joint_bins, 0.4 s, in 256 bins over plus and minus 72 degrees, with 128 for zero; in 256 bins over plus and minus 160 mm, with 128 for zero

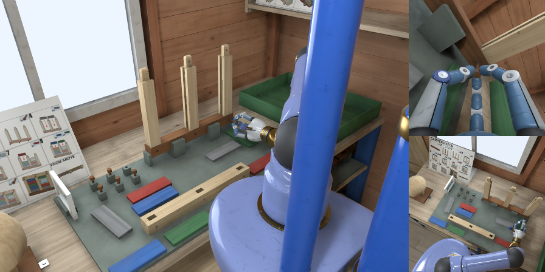R joints 57 75 8 97 -57 -73 63, 577 -319 851, 99 1 -11, 7 -87 49, 9, tips 0 -12 146, 11 6 146, -11 6 146. Torso joints 580. Base. Camera -272 500 1519, 67 -52 -53, -63 -78 -3

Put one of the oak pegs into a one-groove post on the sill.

125 130 130 122 130 132 130 0 128 128 128 128 128 128 128 128 128 128 128 128 128
